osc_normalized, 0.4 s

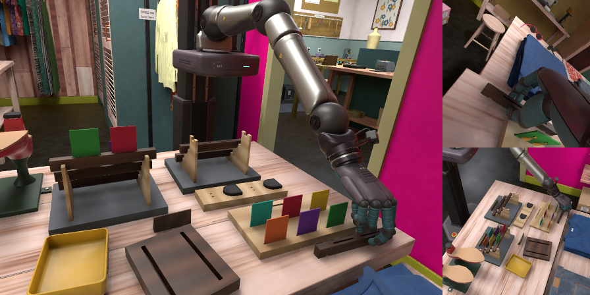R 834 -86 21, 16 -2 -99, 98 -15 16, 15, tips 15 31 124, 23 61 126, 7 62 125, -10 41 66, -22 39 60. Base. Camera 1051 -581 355, -78 51 -36, 52 85 6

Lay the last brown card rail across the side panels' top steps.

[0.000, 0.000, 0.000, 0.000, 0.000, 0.000, 1.00, 0.000, -0.011, 0.001, 0.001, -0.003, 0.000, 0.000, -0.038, 0.001, 0.000, 0.000, 0.000, 0.000, 0.000, 0.000, 0.000, 0.000, 0.000]
